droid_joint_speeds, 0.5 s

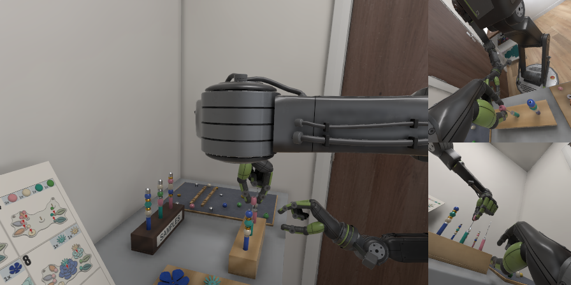R joints 5 3 -52 85 32 30 -18, 415 157 59, 69 68 -26, 31 5 95, 15, tips 15 26 125, 15 68 125, 7 43 74, -10 40 66, -22 39 60. L joints 88 58 -93 89 126 -87 -92, 418 269 142, -1 1 -100, 51 86 0, 3, tips 15 -33 125, 16 -58 126, 6 -44 66, -10 -41 59, -21 -40 54. Torso joints 472. Base. Camera -19 677 404, 82 -54 -21, -54 -84 3

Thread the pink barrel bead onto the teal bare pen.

[0.00, 0.00, 0.00, 0.00, 0.00, 0.00, 0.00, 0.85, 0.000, 0.000, 0.000, 0.000, 0.000, 0.000, 0.000, 0.000, 0.000, 0.000, 0.000, 0.000, 0.000, 0.000, 0.000, 0.00, 0.00, 0.00, 0.00, 0.00, 0.00, 0.00, 0.92, -0.001, 0.027, 0.005, -0.004, -0.025, 0.005, 0.000, 0.000, 0.000, 0.000, 0.000, 0.000, 0.000, 0.000, 0.000, 0.000, 0.000, 0.000, 0.000]
